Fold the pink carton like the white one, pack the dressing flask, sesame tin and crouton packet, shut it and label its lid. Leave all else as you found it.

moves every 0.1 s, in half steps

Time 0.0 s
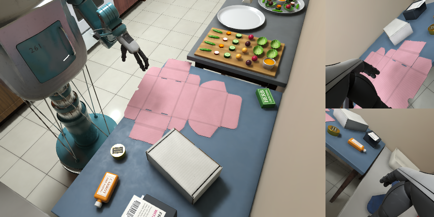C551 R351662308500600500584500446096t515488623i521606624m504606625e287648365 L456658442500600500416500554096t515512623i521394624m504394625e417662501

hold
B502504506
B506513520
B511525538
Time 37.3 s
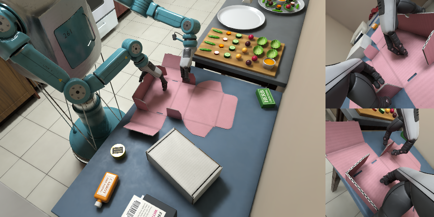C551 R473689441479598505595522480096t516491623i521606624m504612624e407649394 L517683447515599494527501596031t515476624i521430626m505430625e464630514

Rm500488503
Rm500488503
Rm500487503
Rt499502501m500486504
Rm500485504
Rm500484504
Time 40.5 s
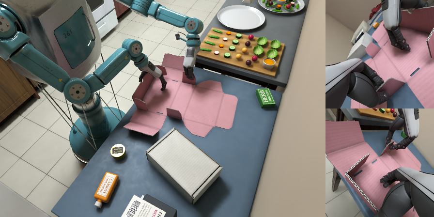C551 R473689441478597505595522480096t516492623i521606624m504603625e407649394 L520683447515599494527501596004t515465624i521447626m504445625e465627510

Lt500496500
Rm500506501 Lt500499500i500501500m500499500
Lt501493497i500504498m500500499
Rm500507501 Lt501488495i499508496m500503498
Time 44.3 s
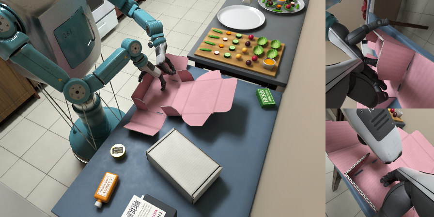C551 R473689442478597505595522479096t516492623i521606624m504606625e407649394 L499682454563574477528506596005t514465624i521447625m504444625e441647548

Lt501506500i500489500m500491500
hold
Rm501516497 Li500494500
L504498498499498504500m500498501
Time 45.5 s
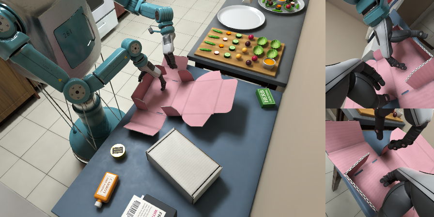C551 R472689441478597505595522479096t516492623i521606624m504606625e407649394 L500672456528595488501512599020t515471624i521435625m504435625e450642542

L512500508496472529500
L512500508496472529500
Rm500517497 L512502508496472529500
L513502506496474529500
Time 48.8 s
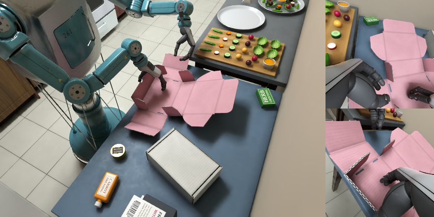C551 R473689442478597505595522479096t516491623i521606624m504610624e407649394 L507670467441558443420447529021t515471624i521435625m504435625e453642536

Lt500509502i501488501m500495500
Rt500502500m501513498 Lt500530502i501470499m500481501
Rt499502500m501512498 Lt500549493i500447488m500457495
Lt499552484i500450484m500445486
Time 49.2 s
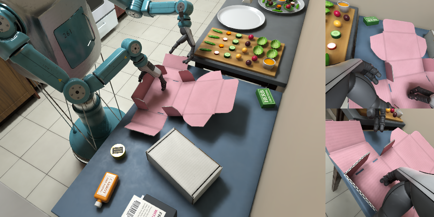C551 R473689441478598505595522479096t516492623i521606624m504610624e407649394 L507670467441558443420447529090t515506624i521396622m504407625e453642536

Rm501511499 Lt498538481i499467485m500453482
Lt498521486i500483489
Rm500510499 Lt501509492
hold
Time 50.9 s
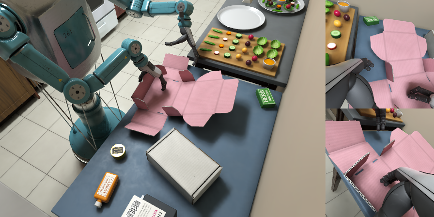C551 R473689441479598505595522479096t516492623i521606624m504608625e407649394 L507671467441558443420446528096t515536606i521370607m504370608e453642535

Rm501504501 L515550439502484525500
L513552432503484527500
L508542438505486522500
Rm500504501 L502528446503490515500
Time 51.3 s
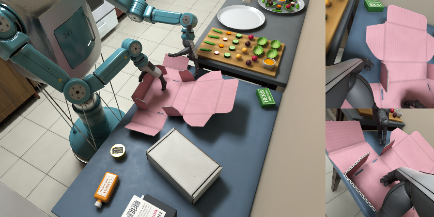C551 R473689441479598505595522479096t516492623i521606624m504608625e407649394 L509679454438548438429432519096t515536606i521370607m504370608e457640522

L497516455501494508500
L490510460
Rm500503501 L486506467500500497500m498497499
L479500485496500486500
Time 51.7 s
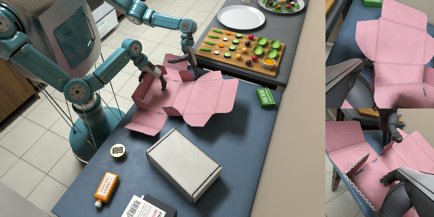C551 R473689441479598505595522479096t516492623i521606624m504608625e407649394 L508680446439547436429431517096t515536606i521370607m505372609e457640517

L473492501492500475500m498496499
R500526494m500503501 L471490506491502468500
R505526491 L469492508492502467500m501500500
R508526491 L468498507491502468500i501503502m500501500e452532553
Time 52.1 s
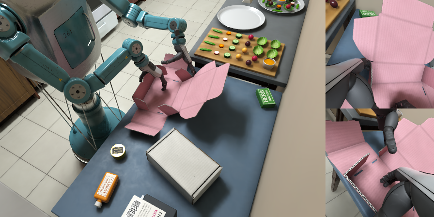C551 R474689441478598505595522480096t516491623i521606624m504604626e408649394 L502679447451556434416449519096t515536606i520368605m504368608e447649526

R509526489 L467500508489502467500i502503503
R508526488m500509499 L465504510489502467500i502504503
R508526488m500512499 L465506510492502467500
R510526488m500516498 L467510508492502467500i503505503
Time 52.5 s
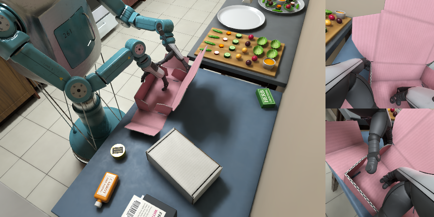C551 R476689440477597505595524480095t515491623i521606624m505597626e409648395 L496680449465562430407471521096t515536606i520368606m504369608e436655536

R510524488m500519498 L469510508492502469500
Rt500501500m500523497 L480506504494504482500i503505504
Rm499526496 L493500499i503505504
Rm499528496 L498498496500502497500m501501501
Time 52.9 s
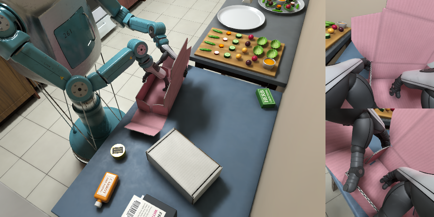C551 R478689440476597505595525480094t515492623i521606624m505596626e410647395 L493682450473564428404484523096t516536606i520369606m504369608e430657540

R499524492t500501500m499528495
Rm499529495 Li504506505
R499526492m499528494
Rt501500501m499527494
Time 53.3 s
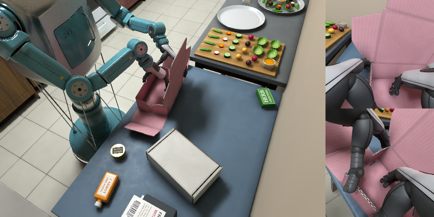C551 R478689440477597505595524480096t515492622i521606624m504604626e410647395 L493682450473564428404484522096t516536606i521369607m504369608e429657540

Li504507504
Rm499525494
Rm499525493
hold
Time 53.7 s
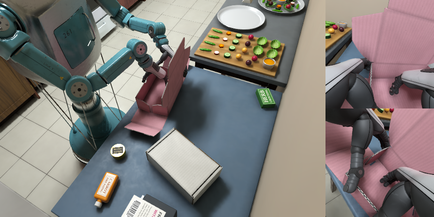C551 R478689440477597505595523480096t516490623i521606624m504608625e410647395 L492682450473564428404484522096t515536606i521370607m504369608e429657540

hold
Lm500502500
Rt500503500m500515496
Rm500510498 Lm499501500
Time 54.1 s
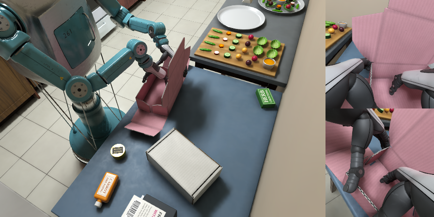C551 R478689440478597505595523480096t516490623i521606624m504619622e410647395 L493682450473564428404484522096t515536606i521370607m504370608e429657540

Rm500505499
Rm500501501
Rm500498502 Lt499500499
Rm500495503
Rm500493503 Lm501500500
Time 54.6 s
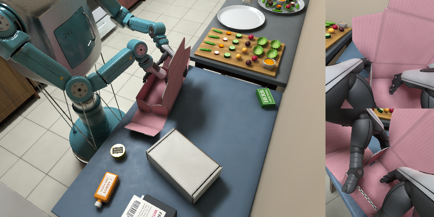C551 R478689440478597505595523480096t516492622i521606624m504620622e410647395 L493682450473564428404484522096t515537606i521370607m504370608e429657540

Rm500491504
Rm500489504
Rm500487504
Rm500485504 Lt500500501
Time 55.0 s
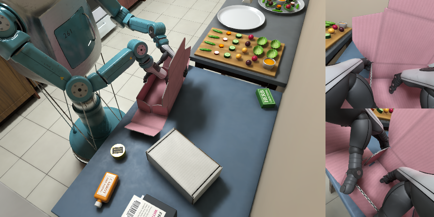C551 R479689440478597505595522480096t516492622i521606624m504618623e410647395 L493682450473564428404484522096t515537605i522371607m504370608e429657540

Rm500483505
Rm500481505
Rm500480505
Rm500479504 Li502505503
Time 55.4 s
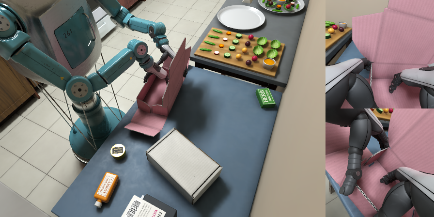C551 R479689439479598505595522480096t516492622i521606624m504615624e410647395 L493682450473564428404484522096t515536606i522371607m504370608e429657540

Rm500478504
R487526497m500479503 L494500498498504496500
R484526497m500481503 L487502500498504493500
R480524499m500483503 L482506503499504492500
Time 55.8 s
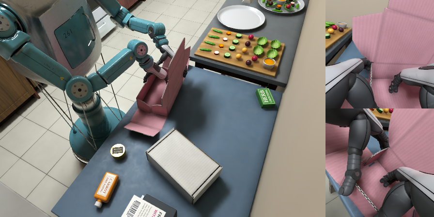C551 R479689439478597505595522480096t516491622i521606624m504603625e410647395 L492682450474563427404486523096t516537606i521371607m504370608e428657540

R479524497 L479508503499504492500i502504503
R484524497m501489502 L482510503499502492500
Rm501492502 L492512501500502494500t495499500
Rm501495502 L496514499t493499500
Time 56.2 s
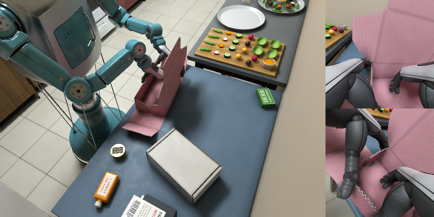C551 R477689439478597505595523480096t516491622i521606624m504598626e409648394 L490683451475563427403488523096t521537606i522371607m505370608e426658542

Rm500497502 L497518497501502498500t492499500
Rm500499502 L497518497t491498500
Rm500501502 L496518499t490498501
Rm500502501 Lt489498501
Rm500504501 Lt488497502i500504503
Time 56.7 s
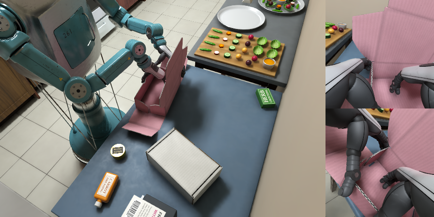C551 R477689439478597505595523480095t516492622i521606624m504598626e409648394 L490683450474563427403487523096t520537606i523370607m505370608e427658541

Rm500505501 Lt487497501i499504503
Rm500507501 Lt486497501
Rm500508500 Lt486497501i499505503
Rm500510500 Lt486497501i499505503
Rm500511500 Lt485497501i499505503
R495522496t500508503i500491501m500500501 Lt491495504i499502502m500503504
R494516495t500507503i500486502m500493500 L498520499t496495503i499504502m500501501
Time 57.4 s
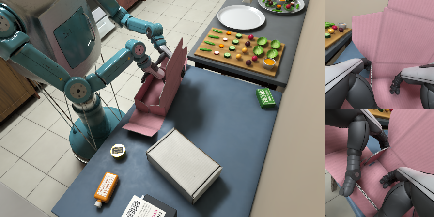C551 R476689440477597505595523480093t515493623i521601625m504600626e409648395 L490683450474563427404487523096t519537606i522369607m504370609e427658541

R492500493t500506502i500484502m500489500 L500520500t497489507i499508505m500504502
R492458491t500503501i500487501m500489500 L500518500t496482511i499513507m500507502
R493416483502500504500i500496500m500490500e525470471 Li499513507
R489408470506498500500i500498500m500495500e524460441 Lt495481512i499511506
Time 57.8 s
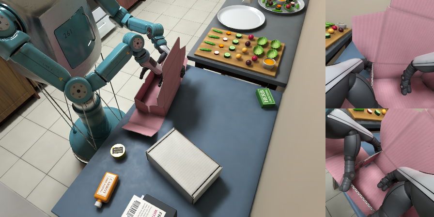C551 R474678437475597506595526480076t516496625i521588626m504588626e411645392 L490683451474563427404487523096t522535607i522376610m504375610e427658541

R482426450508496497500i500502500m499500500e503470426 Lt494482511i499509505m500504502
R475454425512492492500t500511501i500494500m500498499 Lt494482511i499509505
R469478407515490489500t500502500i500499500 Li499509505
R465494393517488486500t500506500i500497500m500498500
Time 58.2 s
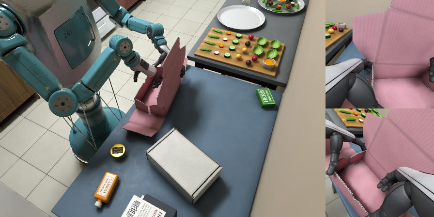C551 R469669421481597514597520488069t515501625i521585626m504585625e405643374 L491683451474563427404487523096t523534609i521376611m504375611e427658542

R465500388517488483500t500507499 Lt493484509i499508504m500503502
R464504385518488482500t500506500i500495499m500497500 Lt493487508i499506504m500502502
R466506386520488483500t500516500i500487499m500493499 Lt493489507i500505503
R466508386520490486500t499500500i500501500m500501500 Lt492491506i500504503m500501501
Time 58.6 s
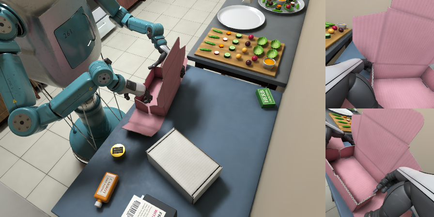C551 R461669398492596526600508498052t515512625i521578625m504581625e382642354 L491683451474563427404487523096t523534609i521376611m504375612e427658542

R468512388522492487500t500500499m500502500 Lt492492504i500503502m500501500
R470520387525494490500 Lt492494503i499502501m500499500
R473528387525496492500m500501500 Lt492495503i500501501
R475534388528498495500 Lt492495503i500501500m500499500
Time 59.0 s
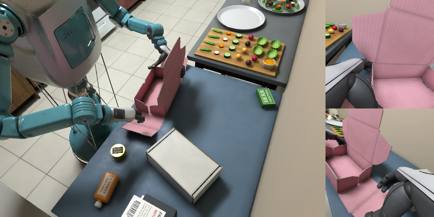C551 R455673375498591542600501503061t515509624i521585626m504584625e362634344 L491683450474563427404487523096t523536608i521374610m504373611e427658541

R477536398528498498500 Lt492494504i500502501
R483528428521500500500 Lm500501500
R491518461513500500500
R497510485 Lt493492505
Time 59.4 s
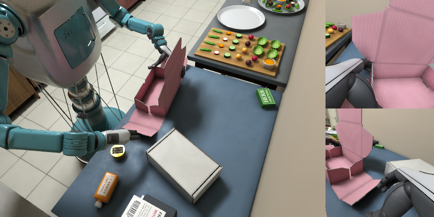C551 R452678362498584555600500503061t515509624i521585626m504584625e358633343 L491683450474563427404487523096t523536607i522373609m504373611e427658541

Li499504503m500502501
Lt493491506i499505503
Lt493490506
Lt493490507m500502501
R503506503
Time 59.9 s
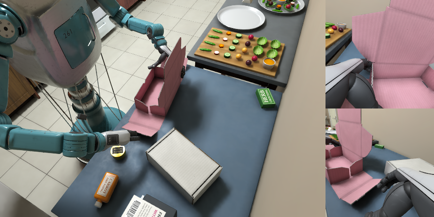C551 R452678362498584554600500503061t515509624i521585626m504584625e358633343 L491683450474563427404487523096t523536607i521374610m504374611e427658541

R506526511 Lt493490507i499505503
R510546519
R513554525
R515548529
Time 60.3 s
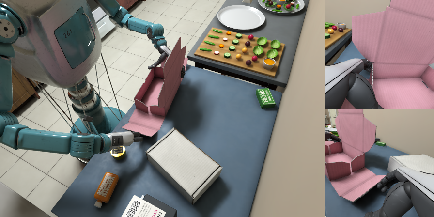C551 R454687366498584555600500503061t515509624i521585626m504584625e360637346 L491683450474563427404487523096t523535608i521374610m504374611e427658541

R517522541 Lt492491506i500504503
R519494551500498500500 Lt492492505
R522468545498490499500 Li500503502
R520456535497482500500 Lt492493505
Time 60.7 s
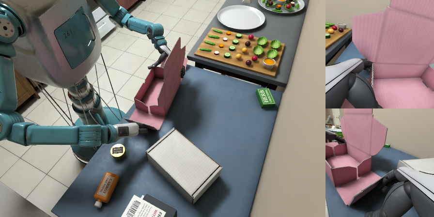C551 R457685375496584554600500508061t515509624i521585626m504584625e364639348 L491683450474563427404487523096t523536608i522374610m504374611e427658541

R521448531494476500500i500500499 Lt492493504m500501500
R522448532491470498500 Li499503502
R525450535490464497500
R527454539487462497500i501502500 Lt492490507i499505503m500502501
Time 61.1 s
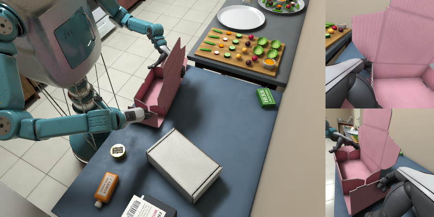C551 R462674382486588546595500530060t515509624i520583625m504584625e373637348 L490683450474563427404487523096t523537607i521373610m504374611e427658541

R529462546485462495500i501503500 Lt493488508i500507504m500503502
R529472552485464493500 Lt493487509
R531482556485466493500
R531488556485466490500i500500501 Lt492489507i499505503
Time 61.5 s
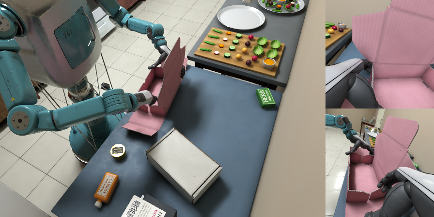C551 R467668393480593531584500554061t515509624i521586625m504584625e387635351 L491683451474563427404487523096t524535608i522375611m504375612e427658541

R533496557485466490500 Lt492490506i499504502
R531506556484468488500 Lt492491506i499503502m500501501
R529514549485468487500i500499500 Lt492493504i500502501m500501500
R524520539487466484500 Lm500501500
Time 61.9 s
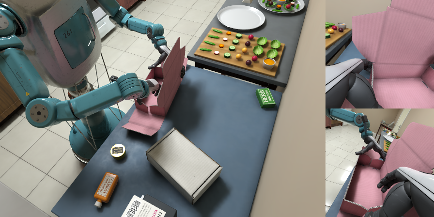C551 R474670403483597515568500573061t515509624i521585626m504584625e398635357 L491683451474563427404487523096t524535608i522375610m504374611e427658541

R519524527492468482500 Lt492494504i500502501m501500500
R516524519495470478500
R513526509502472476500 Lt492491506i499504503m500502501
R511528502507474474500
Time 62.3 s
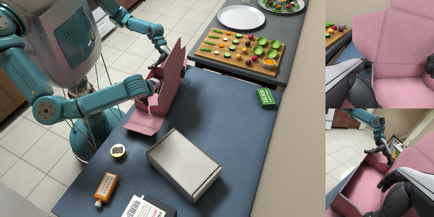C551 R477675406497599512550492586061t515509624i521585626m504584625e401636361 L491683450474563427404487523096t524536608i522374610m504374611e427658541

R508522499510480477500 Lm500502501
R505516497509488484500 Lt492492505i499503502
R505508497505494491500 Lt492493504m500501500
Lt492494504i500502501
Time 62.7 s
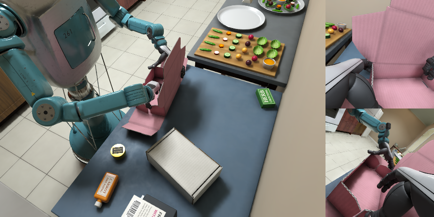C551 R478678406506598517541482589061t515509624i521585626m504584625e399639362 L491683450474563427404487523096t524536607i521374610m504374611e427658541

Lm500500501
Lt492493505m500501501
Lt492492505i499503502
hold
Lt492493505
R500502497
Li500503502m500501500
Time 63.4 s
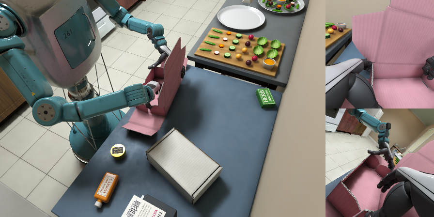C551 R478678406506598516542483589061t515509624i521585626m504584625e399639362 L491683450474563427404487523096t524536607i521374610m504374611e427658541

hold
Lt492493504
Rt500502500 Lt492494504i500502501
R503504500498500499500t500507500i500494500m500494500
R504510501497498495500t500511500i500489500m500489500 Lt492492505i499503502
R504514501497496492500t500506500i500496500m500498500 Lt492491506i499504503m500502501
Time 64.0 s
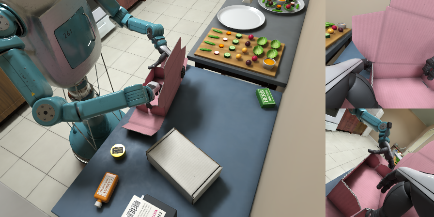C551 R479679406508599515541483590050t515514624i521580626m504580625e399639362 L491683450474563427404487523096t524536607i522373610m504374611e427658541

R504516501497496492500t501519498i500489499m500495499
R504516498496496489500t502531492i499481496m500490498
R503518497493496483500t503537488i499476494m500486497
R502518494490498478500t502523492i499485496
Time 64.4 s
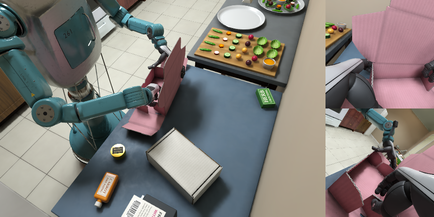C551 R480682406516598512537483591008t517542619i520561622m504569623e397641363 L491683450474563427404487523096t524536607i521374610m504374611e427658541

R500518494489498480500t498475506i501513503m500504502 Lt492493505i500503502m500501501
R500516494492498485500t497466508i501516504 Li500503501
Rt496462506i502517503 Lt492494504i500502501
Rt499488501i500506500 Lt492495504i500501501m501500500
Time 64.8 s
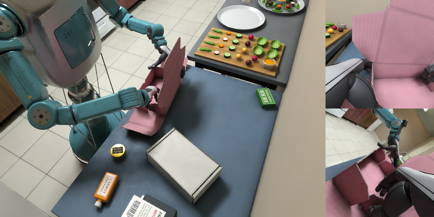C551 R480685405527596507534484593042t515516625i521575626m504572625e393643362 L491683450474563427404487523096t524536608i521374610m504374612e427658541

Rt500503500i500499500m500501500 Lt492495503i500501501
Rt501509500
Ri500498500
hold
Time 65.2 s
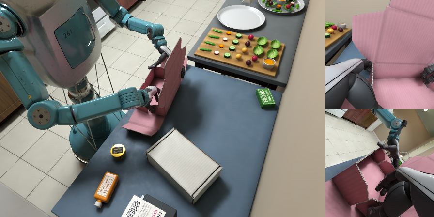C551 R480684405527596507534484593039t515519625i521574626m504573625e393643362 L491683450474563427404487523096t524536607i522373610m504373611e427658541

Lt492494504m500501500
Lt492493505i499504502
Lm500502501
R493500502500500503500t500495500i500506500m500506500 Lt492492505
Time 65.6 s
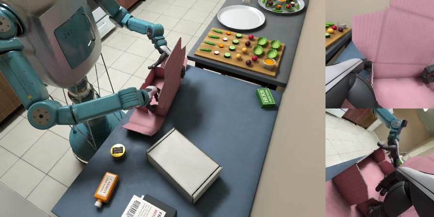C551 R480684405526596507534484593039t515520625i521574625m504573625e393643362 L491683450474563427404487523096t524536607i521374610m504373611e427658541

R476498506504500511500t500489500i500511500m500512500 Lt492491506i500504503
R465496510505500515500 Lm500502501
R464496511506500518500 Li500504503
R470498511505500515500m500502500
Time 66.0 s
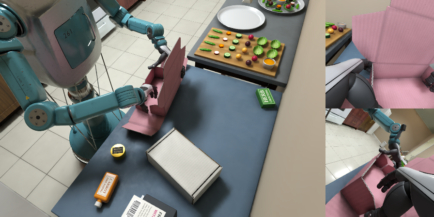C551 R472683407516598510535484592060t515509625i521584625m504585625e391643360 L491683450474563427404487523096t524536607i522374610m504374611e427658541

R480498511504500511500 Li499504502
R492500512503500505500 Lt492492505i499503501m500501500
R502500513 Lt492493504
R507500514 Lt492494504i500502501
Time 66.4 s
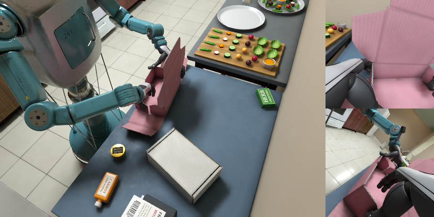C551 R471683410513598512536484592061t515508625i521584625m504585625e391643360 L491683450474563427404487523096t524536607i521374610m504374611e427658541

R507500514 Lt492493505
R507480498500508506500e506488490 Lt492490507i500504503m500502501
R507444474504522511500t500501499 Lt492489507i499505503
R506430460505532512500 Lt492490506
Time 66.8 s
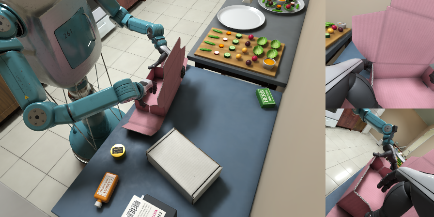C551 R472676408509599513546485587060t515509624i521584625m504585625e392641359 L491683450474563427404487523096t524536608i521375610m504374611e427658541

R501440459504536511500 Lt492491506i499504502
R493462457504536511500 Lt492492505i500503502
R484480452505536512500
R478494449507534517500 Lm500501501
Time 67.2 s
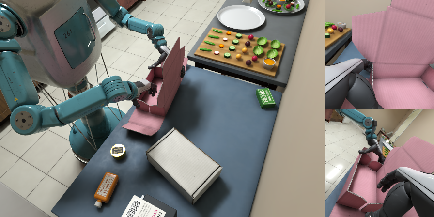C551 R469668398504599514568487572060t515509624i521584625m504585625e387637352 L491683450474563427404487523096t524535608i521374610m504374611e427658541

R475500449510534519500 Lt492493505i500503502
R472502450510534519500
R471502448511534518500 Lt492493504i500502501
R472502447511534518500 Lt492494504m500501500
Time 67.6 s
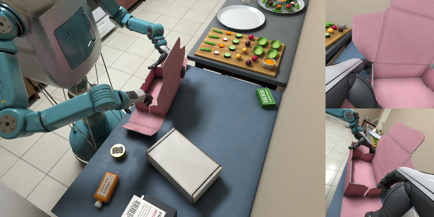C551 R463669388495597522585493551060t515509624i521584625m504585625e378635348 L491683450474563427404487523096t524536607i522374610m504374612e427658541

R473506445513532516500 Li500501501
R475510444514532515500
R476516442517532514500 Lt492493505i499503502
R476522439519532511500
